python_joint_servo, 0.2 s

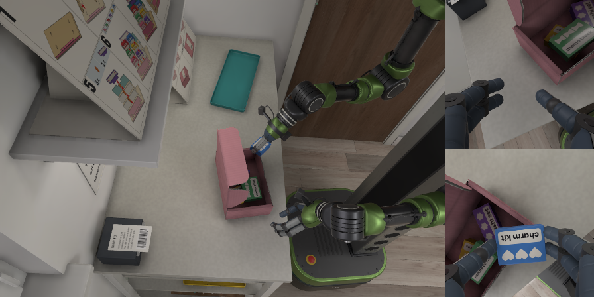R joints -21 -11 117 7 -58 150, 473 -92 926, 26 -12 -96, -71 -70 -10, 56, tips 0 -36 145, 12 37 147, -12 37 147. L joints 8 -17 118 38 -95 35, 451 175 915, 63 -12 -77, -54 -78 -32, 41, tips 0 29 146, 12 -28 147, -12 -29 147. Torso joints 709. Base. Camera 711 508 1823, -10 -55 -83, -99 8 7
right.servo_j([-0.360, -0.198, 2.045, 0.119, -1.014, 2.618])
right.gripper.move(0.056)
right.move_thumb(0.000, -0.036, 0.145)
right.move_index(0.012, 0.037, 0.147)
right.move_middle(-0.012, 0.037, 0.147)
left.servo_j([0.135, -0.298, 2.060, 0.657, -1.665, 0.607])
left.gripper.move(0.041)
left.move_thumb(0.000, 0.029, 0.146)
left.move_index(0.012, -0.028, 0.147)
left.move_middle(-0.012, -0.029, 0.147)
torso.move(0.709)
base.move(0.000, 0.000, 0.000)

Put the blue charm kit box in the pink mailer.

right.servo_j([-0.403, -0.026, 1.785, 0.119, -0.985, 2.588])
right.gripper.move(0.041)
right.move_thumb(0.000, -0.026, 0.143)
right.move_index(0.012, 0.029, 0.146)
right.move_middle(-0.012, 0.029, 0.146)
left.servo_j([0.136, -0.298, 2.059, 0.658, -1.665, 0.606])
left.gripper.move(0.040)
